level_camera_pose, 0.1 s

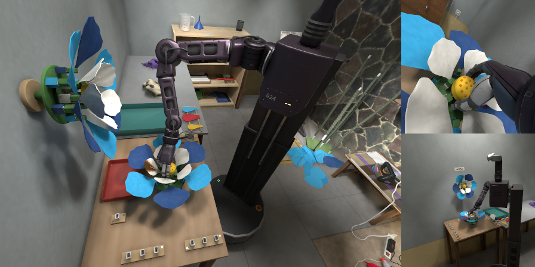R -71 662 452, 1 100 -1, -23 -1 -97, 60, tips 13 3 104, 20 76 105, 5 76 105, -8 34 55, -18 33 50. Base. Camera 809, 7 70 71, 100 -10 0
R482666363501600499477499403060t500500500i500500500m500500500r500500500l500500500 B500500500

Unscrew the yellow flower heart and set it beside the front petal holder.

R482666363500600500433500426061l501500499
